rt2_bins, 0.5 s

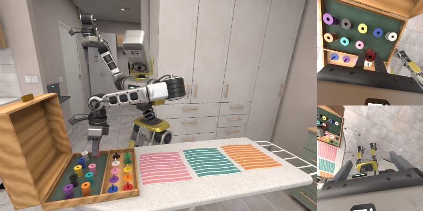R 316 -129 1338, 0 0 -100, 0 -100 0, 110. L 482 206 967, 11 -8 -99, -57 -82 0, 25. Base. Camera 708 748 1310, -72 -64 -26, -67 74 2

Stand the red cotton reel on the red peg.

0 128 128 128 128 128 128 0 121 181 130 128 128 130 209 128 128 128
